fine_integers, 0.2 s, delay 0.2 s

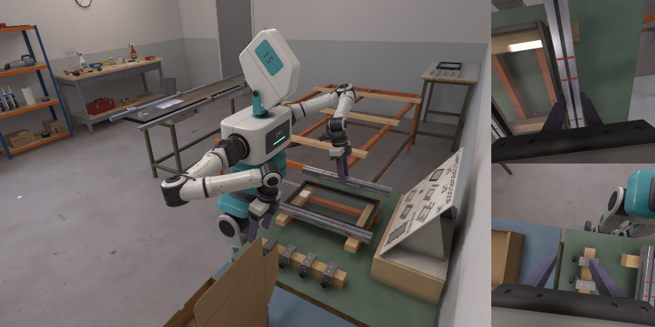R 281 -371 148, -21 0 -98, 0 100 0, 80. L 405 138 144, 21 0 -98, -1 100 0, 35. Base. Camera 772 -1075 880, -53 71 -47, 81 58 -5
28073,-37125,14808,28,-29338,-13,8049,40519,13842,14438,-94,29322,43,3456,0,0,0

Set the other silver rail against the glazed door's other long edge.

28057,-37132,14812,28,-29340,-13,8049,40503,13808,11670,-90,29306,30,1989,-1,5,1
